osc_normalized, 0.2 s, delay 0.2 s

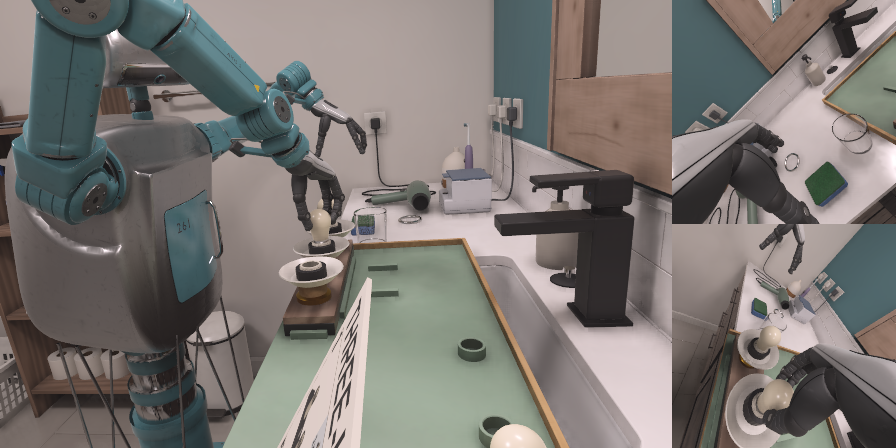R 425 -62 152, 0 -1 -100, 59 81 0, 37, tips 15 20 124, 24 72 125, 6 72 125. L 428 333 226, 0 0 -100, -100 0 0, 96, tips 15 12 123, 21 -106 124, 4 -106 125. Base. Camera 567 -836 368, -14 95 -28, 99 11 -9

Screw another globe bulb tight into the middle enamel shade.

[-0.005, 0.000, 0.001, 0.000, 0.004, -0.202, 0.54, 0.000, 0.000, 0.000, 0.000, 0.000, 0.000, 0.000, 0.000, 0.000, 0.000, 0.000, 0.000, 0.000, 0.000, 0.000, -1.00, 0.000, 0.000, 0.000, 0.000, 0.000, 0.000, 0.000, 0.000, 0.000, 0.000, 0.000, 0.000]
